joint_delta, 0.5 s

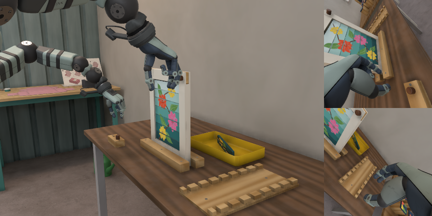R joints 162 49 43 99 67 -19 -45, 502 -320 333, 0 0 -100, 100 0 0, 40, tips 13 13 104, 20 65 106, 5 66 105, -8 34 55. L joints 124 46 47 94 28 -20 -97, 574 201 142, 19 5 -98, -46 89 -4, 18, tips 13 -18 104, 13 -60 105, 5 -37 62, -8 -34 56. Torso joints 598. Base. Camera 174 -912 422, 47 86 -21, 87 -49 -3

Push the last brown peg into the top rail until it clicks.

R501501500502500501500501t500499500i500501500m500500501r500500500 L413480485390491400519501t500500500i500500500m500500500r500499500
